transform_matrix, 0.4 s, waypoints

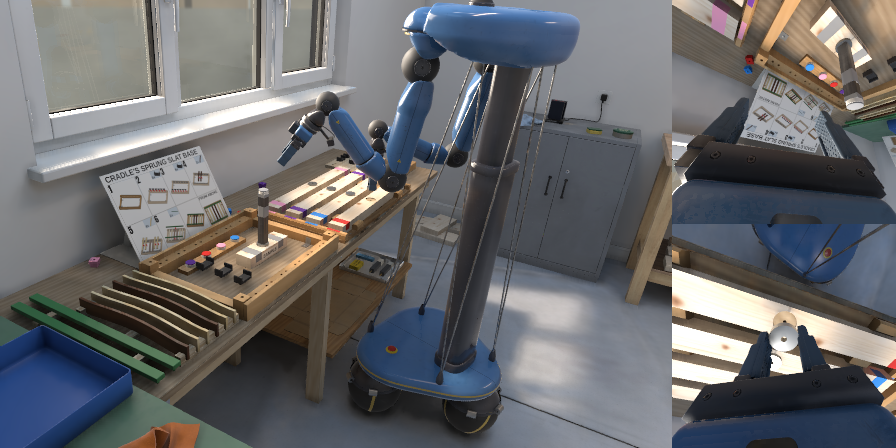R 345 45 98, 0 0 -100, -69 72 0, 38. L 386 475 281, 44 37 -82, -65 76 0, 94. Base. Camera -824 1576 790, 60 -68 -41, -73 -68 7
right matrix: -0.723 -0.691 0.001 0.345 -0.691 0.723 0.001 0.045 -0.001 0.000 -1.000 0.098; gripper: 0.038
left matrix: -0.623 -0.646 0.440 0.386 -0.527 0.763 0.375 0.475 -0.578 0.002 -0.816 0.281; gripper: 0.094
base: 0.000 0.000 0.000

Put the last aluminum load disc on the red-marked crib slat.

right matrix: -0.717 -0.697 -0.002 0.342 -0.697 0.717 0.005 0.047 -0.002 0.005 -1.000 0.084; gripper: 0.029
left matrix: -0.623 -0.646 0.440 0.386 -0.526 0.763 0.375 0.475 -0.578 0.002 -0.816 0.282
base: 0.000 0.001 0.000
